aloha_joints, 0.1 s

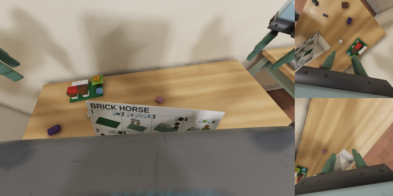R joints 134 68 -79 118 -71 110 -87, 400 -340 351, 0 0 -100, -65 -76 0, 51. L joints 151 68 -99 118 -68 104 -4, 399 334 353, 1 0 -100, 82 57 1, 51. Torso joints 402. Base. Head -3 60. Camera 182 -4 550, 50 -3 -87, -5 -100 0
[2.641, 1.187, -1.728, 2.059, -1.188, 1.807, -0.061, 0.46, 2.339, 1.195, -1.378, 2.052, -1.244, 1.924, -1.513, 0.46, 0.402, 0.000, 0.000, 0.000, -0.052, 1.052]

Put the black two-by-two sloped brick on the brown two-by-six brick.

[2.640, 1.194, -1.728, 2.060, -1.190, 1.808, -0.067, 0.46, 2.342, 1.189, -1.377, 2.054, -1.241, 1.925, -1.504, 0.46, 0.402, -0.002, 0.007, 0.026, -0.052, 1.052]
